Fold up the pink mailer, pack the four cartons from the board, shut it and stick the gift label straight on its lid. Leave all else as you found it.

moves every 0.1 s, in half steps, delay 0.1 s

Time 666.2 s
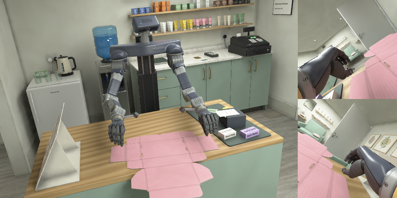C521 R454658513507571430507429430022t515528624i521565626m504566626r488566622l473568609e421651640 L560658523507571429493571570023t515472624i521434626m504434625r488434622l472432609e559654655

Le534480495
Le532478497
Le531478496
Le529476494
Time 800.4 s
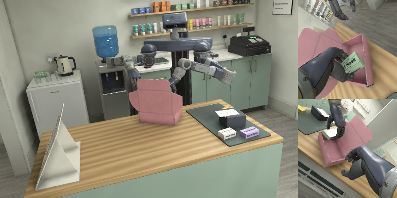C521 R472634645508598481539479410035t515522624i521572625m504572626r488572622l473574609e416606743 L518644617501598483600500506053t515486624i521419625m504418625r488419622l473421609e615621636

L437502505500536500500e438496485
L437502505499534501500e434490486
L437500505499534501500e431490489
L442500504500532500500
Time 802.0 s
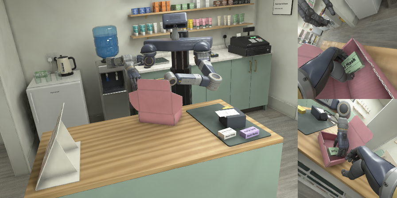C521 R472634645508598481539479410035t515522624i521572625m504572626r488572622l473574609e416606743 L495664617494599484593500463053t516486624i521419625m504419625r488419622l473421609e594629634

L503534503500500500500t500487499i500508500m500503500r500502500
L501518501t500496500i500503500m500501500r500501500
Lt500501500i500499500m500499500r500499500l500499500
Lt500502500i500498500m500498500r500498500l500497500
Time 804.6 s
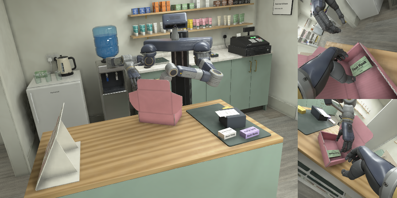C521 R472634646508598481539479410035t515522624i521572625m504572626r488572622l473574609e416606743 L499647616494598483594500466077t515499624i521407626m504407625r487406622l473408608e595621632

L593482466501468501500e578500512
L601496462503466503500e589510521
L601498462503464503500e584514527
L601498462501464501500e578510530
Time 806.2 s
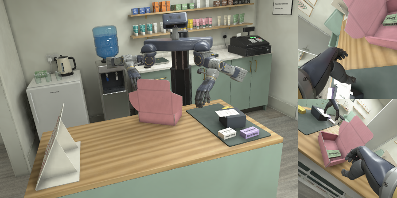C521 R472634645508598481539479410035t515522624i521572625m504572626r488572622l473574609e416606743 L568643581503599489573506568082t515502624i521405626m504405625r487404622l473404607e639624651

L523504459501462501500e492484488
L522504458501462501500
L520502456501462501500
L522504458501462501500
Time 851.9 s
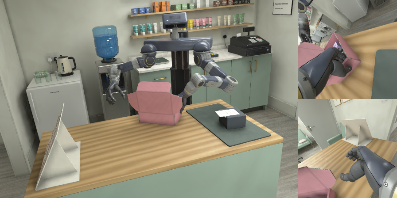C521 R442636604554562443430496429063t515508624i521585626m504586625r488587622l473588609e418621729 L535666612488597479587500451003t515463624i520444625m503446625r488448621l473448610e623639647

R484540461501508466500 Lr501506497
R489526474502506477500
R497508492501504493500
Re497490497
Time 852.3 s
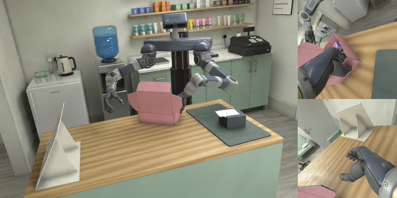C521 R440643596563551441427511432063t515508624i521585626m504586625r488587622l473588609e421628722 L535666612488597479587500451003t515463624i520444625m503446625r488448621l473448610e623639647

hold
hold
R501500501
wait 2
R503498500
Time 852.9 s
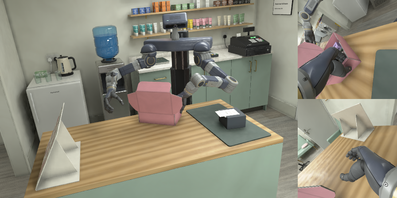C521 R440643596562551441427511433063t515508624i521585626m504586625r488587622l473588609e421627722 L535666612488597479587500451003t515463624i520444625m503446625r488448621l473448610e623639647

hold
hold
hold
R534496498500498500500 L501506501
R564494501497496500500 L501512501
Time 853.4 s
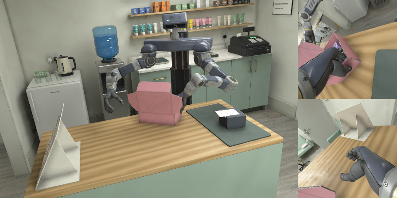C521 R440643596562551441427511433063t515508624i521585626m504586625r488587622l473588609e421627722 L535666612488597479587500451003t515463624i520444625m503446625r488448621l473448610e623639647

R561492528488496505500 L501512501
R543490557479498508500e503540556 L501512501
R539492567475498510500e511556569
R549496563476498508500t501498500e524568560
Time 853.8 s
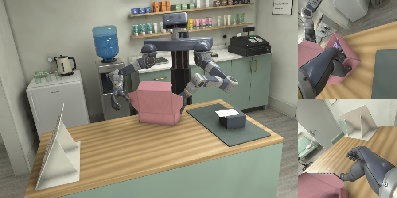C521 R451641602561548438428503431062t515509624i521585626m504586625r488587622l473588609e422632728 L535666612488597479587500451003t515463624i520444625m503446625r488448621l473448610e623640647

R557500541485492505500
R562502518494484503500t501496500
R558502498503474503500
R552500485506468503500t501497500i500499500m500499500r500498500l500499500e461406465
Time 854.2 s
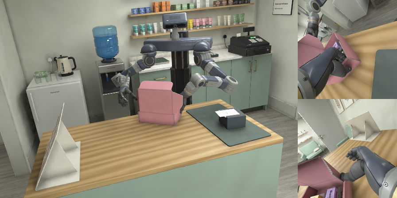C521 R462641611563543436432491427060t515511624i521585626m504586625r488587622l473588609e425641736 L535666612488597478587500451003t515463624i520445625m503446625r488448621l473448610e623640647

R543498479506474500500t501496500
R536496478508482497500t501500500i500496500m500496500r500496500l500496500 Lr500505497
R534496477510490495500t501505500i499498500m500499500
R530496479508498497500t501516499i499494500m500497500r500495500l500495500
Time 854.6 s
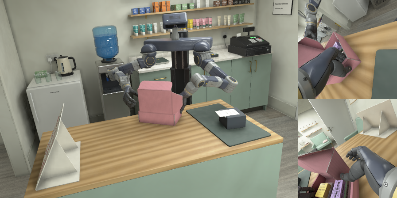C521 R472641608575546452448495415060t515509624i521584626m504584625r488584622l473587609e419625728 L535666612488597478587500451003t515463624i520445625m503446625r488448621l473448610e623640647

R521496486507502498500t502529495i499487498m500493498
R510496492t503532492i500483497m500490498r500495500l500495500
R505496494t503528492i500483497m500488498
R506496497501500499500t500487503i501504501m500499501r500496500 Lr501504498l499500500
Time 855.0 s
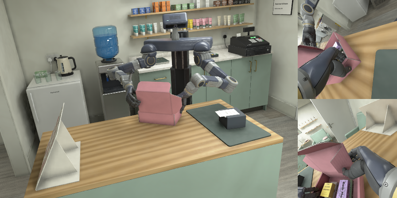C521 R477640605576547455449500414027t515533621i520573624m504577624r488579622l473581609e420623722 L535666612488597478587500451003t515463624i520445625m503446625r487448620l473448610e623640647

R507496498t499485505i500503501m500503501r500493500l500494500
R508496497t499491504i500502501m500503501r500495500l500496500
R508496497503500500500t501509497i500496499m500498499r500501500l500499500
R507496495t500496501i500497501m500497501r500497500l500497500
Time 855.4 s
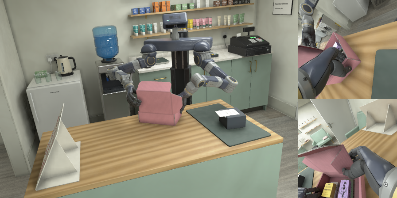C521 R478640604576547455449501414032t515527623i521573625m504575625r488573622l473575609e420623721 L535666612488597478587500452003t515463624i520444625m503446625r488447620l472448610e623640647

R507496495i500501500m500497501l500496500
R508496497m500497501r500494500
R507498498501500499500i500502500m500495500r500499500l499496500e500492494
R507498498m500495500l499495500
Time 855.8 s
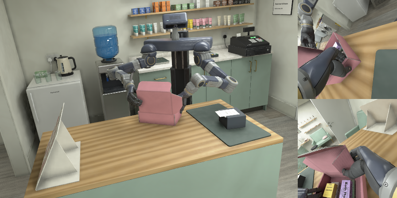C521 R479639603576547456449502414033t514524624i521572625m504572625r488571622l473572609e421622720 L535666612488597479587500452003t515463624i520444625m503446625r488447620l472448610e623640647

R508498497m500495500
R508496497t502509498i500496499m500499499r500498499l500499500
R508496497t502510498l501500500
R508498497499500501500m500500499l501499500
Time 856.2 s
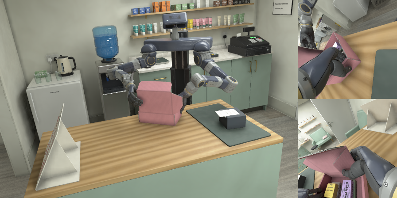C521 R480639603576547456449503414032t514523624i521572625m504568626r488570622l472568609e421621718 L535666612488597479587500452003t515463624i520444625m503446625r488447620l472448610e623640647

R508498497t501504499m500498499
R508496497i500499500
R508496497499500499500t500502500l502498499
R508498497m500498500
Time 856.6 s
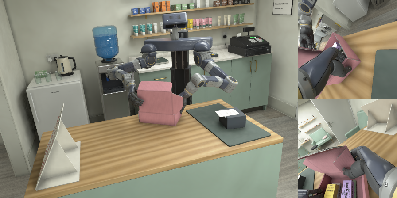C521 R481638602576548456449502414025t515529623i521569624m504568625r488570621l472569610e421621718 L535666612488597478588500452003t515463624i520444625m503446625r488448620l472448610e623640647

hold
Rl501499500 Lr500503499l501500500
Rm500498500
Rt500503500i500499501
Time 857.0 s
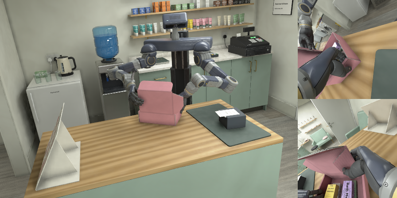C521 R481638602576547455449502414024t514529624i521569624m504568625r488569621l472569609e421622717 L535666612488597479588500452003t515463624i519444625m503446625r487448620l472448610e623640647

Rt500504499i500498500m500497499l502498500
R504500504t500506499i500497500
R502500507t500507498i500496499m500495499
R499500507t501507498
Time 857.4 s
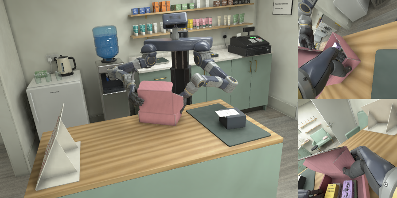C521 R481638602576547455449502414021t514530623i521567625m504567625r488569621l472570609e421622717 L535666612488597479588500452003t515463624i519444625m503446625r487448620l473448610e623640647

R497500506t501508498i500496499m500495499r500499500
R496500507t501508498l501497500
R496500507t501508498i500496499m501495498r500499500
R496500507503500500500t501508498i500496499m501495498r500499500l501497500 L501512501
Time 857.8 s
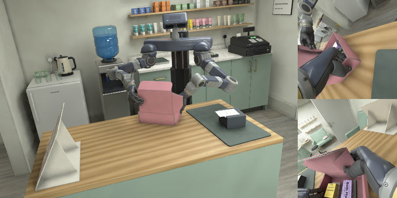C521 R480638603576547456449502414014t514535622i521564624m504565625r488568621l473568609e421622719 L535666612488597479588500452003t515463624i519444625m503446625r487447621l473448610e623640647

R496500507t501505499m500496499
R496500507t500501500i500499500m500499500l500500499
R493500507t500498500i500502500m499501500r500501500l500501500 Lt505464481i500523489l500501499
R489502509t500496500i500503500m500503500r500503500l500503500
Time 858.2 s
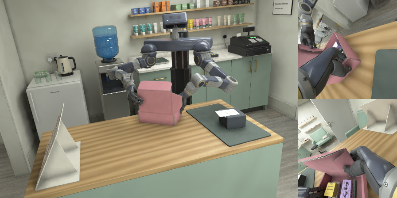C521 R479638604576547456449503414012t514537622i521563624m504564625r488568621l473567609e420622720 L535666612488597478587500451003t515463624i520444625m503446625r487447621l472448610e623640647

R485504511t500500499i500501500m499500500r500501500l500501501
R482504511t500500499i500501500m500501500r500501500l500501500e495494514
R483504509t500497500i500504500m500503500r500504500l500504500e495494514
R483504509t500487502i500511501m501509500r500508500l500509500e497502516
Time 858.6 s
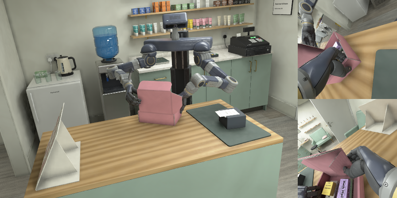C521 R476639607576548456449503414019t514533622i521566624m503567625r488569621l473569609e419621723 L535666612488597478587500451003t515463624i520444625m503446625r487447621l472448609e623640647

R483502509499500501500t501488502i500508501m501507500r500503500l500505500e498502514
R483502509t501482502i500508501m500508500r500505500l500507500e498502514
R483502509t502487501i500501500m500502500r500501500l500503500e498502514
R482504511499502499500t502482500i500509500m500509500r500510500l500511500e498504517
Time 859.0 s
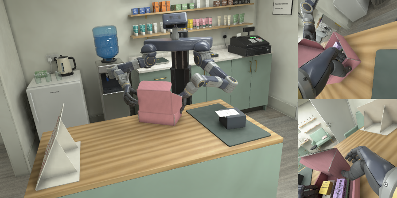C521 R472640609576548456449502414044t514517624i521576625m504576625r488576621l473577609e419621727 L535666612488597478587500451003t515463624i520444625m503446625r487447621l472448609e623640647

R477502514497504500500t501491500i500509500m500509500r500510500l500510500
R453502528499510501500t500497500
R435500539499516501500e497504560
R455500529497512500500e498500544
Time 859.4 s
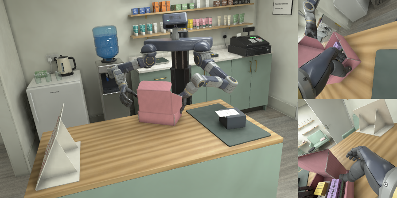C521 R463641613573547451444501417064t516506625i521585625m504585625r488586621l472588609e418623733 L535666612488597479587501451003t515463624i520444625m503446625r487447621l472448609e623640647

R485500511e499500516
hold
hold
hold
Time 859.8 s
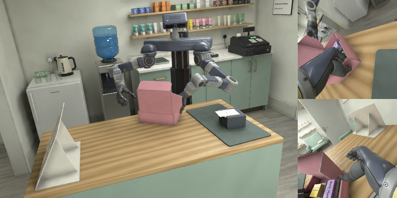C521 R459641615571547448441500419063t515507625i521585625m504586625r488586621l473588609e418623739 L535666612488597479587500451003t515463624i520444625m503446625r487447621l472448609e623640647

hold
R499498513503486511500t500508500i500495500m500495500r500495500l500493500
R497496524505474518500t500511500l500490500
R497492527507470519500i500495500m500495500r500495500
R497492527507468519500t499504500i500495500m500495500r500495500l500498499
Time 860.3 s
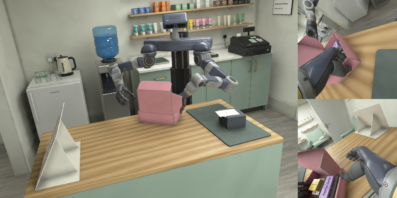C521 R458641618573553456449498414054t516513625i521582625m504582625r488583621l473581610e418621740 L535666612488597478587500451003t515463624i520444625m503446625r487447621l472448609e623640647

R497494527505468521500t499498500i500499500m500498500r500495500l500499500
R499496528505468521500t500509498i500494499m500497499
R500496527505468521500t500501500i500497500m500497500 Ll499501500
R498494526505470521500t501511498i500494499m500496499
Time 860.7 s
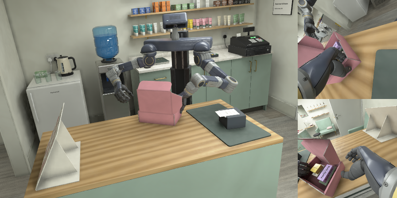C521 R457640625572565476472496404046t515517625i521578625m504578625r488577621l473578609e418622739 L535666612488597478587500451003t515463624i520444625m503446625r487447621l472448609e623640647

R501496525508470521500t500496500i500500501m500499500
R505498524508470521500t500499500i500499500m500498500r500497500l500498500
R510498522504470520500e496474480
R514500521500470521500i500499500r500498500
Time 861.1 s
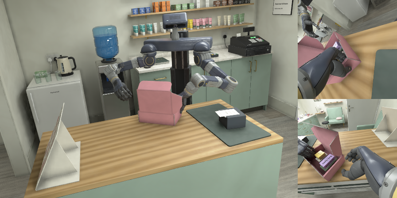C521 R457640631564577495495498400039t515521624i521575625m504575625r488576621l473578610e417619736 L535666612488597478587500451003t515463624i520444625m503446625r487447621l471448609e623640647

R515502519497470521500
R518502519494470522500
R522504517491470522500
R525506517491470522500
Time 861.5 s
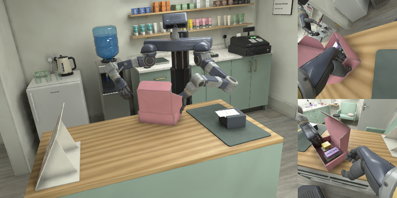C521 R460640636550586507518497402039t515520624i521574625m504574625r488574621l473576610e417616733 L535666612488597478587500451003t515463624i520444625m503446625r487447621l471448609e623640647

R526506516491472522500
R528506514490472520500e499486489
R530506514491470519500e499488489 Lr500503499l501501500
R529506516493470520500
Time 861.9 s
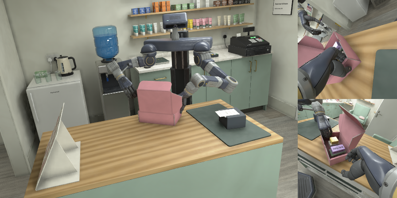C521 R464642640533594509540494409039t515520624i521574625m504574625r488574621l473576610e417614731 L535666612488597478587500451003t515463624i520444625m503446625r487447621l471448609e623640647

R529506513491472522500
R527508511490472520500
R526508507490470520500
R524508503490470520500
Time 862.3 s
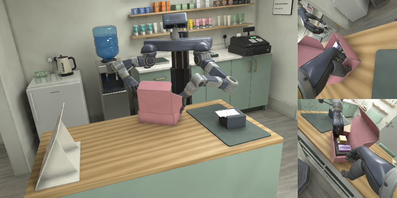C521 R470644643516598508560496420039t515520624i521574625m504574625r488574621l473576610e417613728 L535666612488597478587500451003t515463624i520444625m503446625r486447621l472448610e623640647

R525508499490470518500e504492474
R524508495485470514500e503496481
R522510490482470511500e506506478
R522510488483470509500
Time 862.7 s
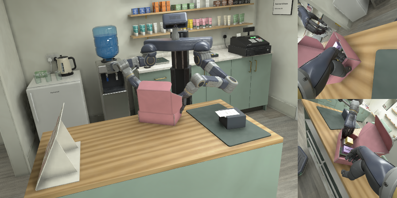C521 R474646642502600500578499437039t515520624i521574625m504574625r488574621l473576610e418611723 L535666612488597478587500451003t515463624i520444625m503446625r486447621l472448610e623640647

R520510483483468509500
R519512479482468511500
R519512479482470511500
R516514482483472509500t500499500r500498500l500498500
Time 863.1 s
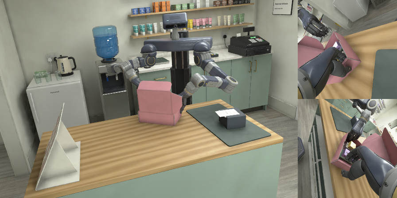C521 R478649638496599487591498458039t515520624i521574625m504574625r488574621l473576610e419615718 L535666612488597478587500451003t515463624i520444625m503446625r486447621l472448610e623640647

R511520485489478506500t500507499i500496499m500499500
R507528490494486503500t500502500i500497500m500497500r500497500
R507534495t500501500i500499500m500500501r500497500l500497500e503516500
R503540500t501510498i500495499m500497499r500495500l500495500e502514504
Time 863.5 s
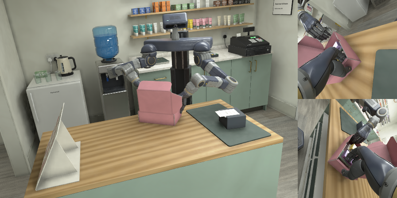C521 R481653634494597477596500474033t515524624i521571625m504573625r488572621l472574610e421619715 L535666612488597478587500451003t515463624i520444625m503446625r486447621l472448610e623640647

R500540500t500501500i500497500m500497500r500498500l500498500
R500538500t500502501i500496500m500495500r500497500l500497500
R500522500t499499502
R501508501499500501500t501509498i500496499m500498499
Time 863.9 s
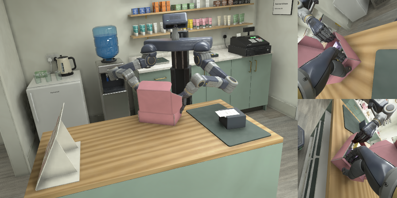C521 R481662634494597477597500474027t515526624i521568625m504569625r488568621l472571610e422623715 L535666612488597478587500451003t515463624i520444625m503446625r486447621l472448610e623640647

R501500501t502526492i500487497m500494498
Rt500505499i500499500m500498500r500495500l500495500
Rt501509497i500496499m500496499
Rt502520491i499489496m500494498 Lt505464482m501509496r501503499
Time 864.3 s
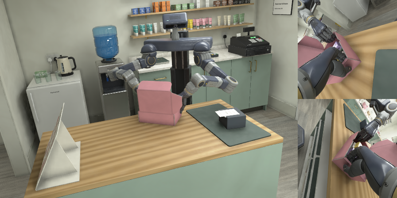C521 R481663634493597477597500474009t516539622i521561624m504564624r488566621l472568610e422623716 L535666612488597478587500451003t515463624i520444625m503446625r486447621l472448610e623640647

Rt504529485i499484494m500491497
Rm500494498
Rt503527485i500482493m500493498r500497500l500497500
Ri500481493l500496500
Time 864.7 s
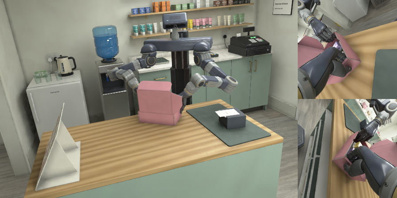C521 R481663634493597477597500474004t517542621i520561624m504560623r488562621l472564610e422623716 L535666612488597478587500451003t515463624i520445625m503446625r487447621l472448610e623640647

Rt503528485i499480492m501492497r500496500
Ri498480492m501492497l500497500
Rt503529484i498480492r500498500 Lt504472488i499518492m501507497
Rm500492497r500495498 L503506500500500500500t501490497i500506498m501502499r500501500
R503502500 L503496500t500501500i501499500m500499500r500499500l500499500
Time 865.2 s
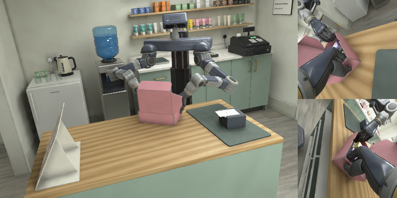C521 R481663634493597476597500474003t517541621i521560624m505559623r488558622l472559610e422623716 L535666612488597478587500451003t515463624i519444625m503446625r487447621l472448610e623640647

R503510500 L503470500t500502500i503498500m500498500r500498500l500497500
R501520501 L501444501t500500499i501500500m499500500r500499500l500499500
R500522503 L503434500504498501500t500501500i501499500m500499500r500498500l500498500
L508444494509494502500t500505500i501494500m500493500r500491500l499492500
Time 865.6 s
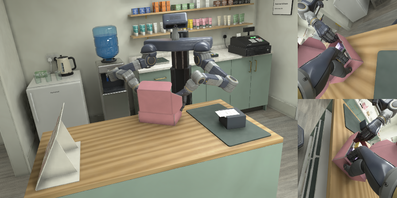C521 R481663634494597476597500474003t516541621i520560624m504559623r487557621l472559610e422624716 L535660612488597478587500451008t515466624i520442625m503443625r487445621l472447610e623637645

L515464484516486501500t500514500i501485499m500486499r500485500l500480500e502478491
R501520501 L519482476523478502500t500520500i500478500m500482500r501481500l500474500e504486496
L520488475527476503500t500522500i500478500m501480500r501480501l502476500e504494498
L523490475530476503500m501483500l500486500e503496500
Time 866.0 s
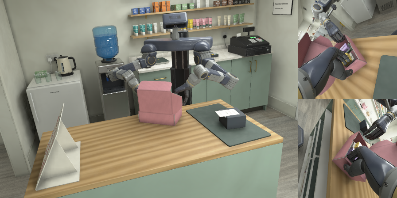C521 R481663634494597475597500474003t516541621i520560624m504559623r487557621l472559610e422624716 L538651609488599488592507461033t515478624i521428625m503431625r487431621l471429610e623632643

L523490475530474503500t500508500m501489500r500489500l501494500
L523492475527474503500l500496499
L523492475527476503500
L523490475527476503500
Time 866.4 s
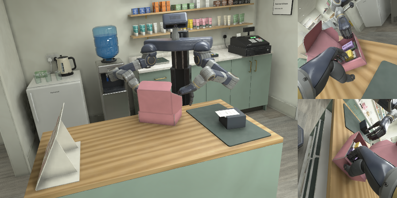C521 R481663634494597475597500474003t516541621i520560624m504559623r487557621l472559610e422624716 L543649605486599508597516482063t515492624i521414625m504414625r487415622l472414610e623632643

L523490475527476503500
L523492475528476501500
L520492475528476501500
L518494474527476503500
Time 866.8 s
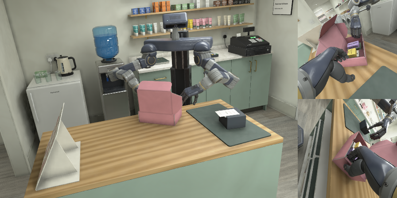C521 R481663634494597475597500474003t516541621i520560624m504559623r487557621l472559610e422624716 L548647600480595526598519504063t515493624i521414625m504414625r487414622l472411609e624631643

L517494472527476503500
L514494472526474502500e501490496
L511496470524472503500e504492498
L513496468522472506500
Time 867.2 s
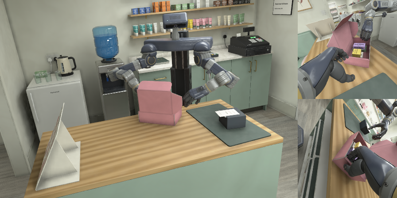C521 R481663634494597475597500474003t516541621i520560624m504559623r487557621l472559610e422624716 L551645594472587540595518526063t515493624i521414625m504414625r487414622l472411609e623630643

L510496468519470506500
L505496467516468506500
L504498466516468506500
L502500464517468508500
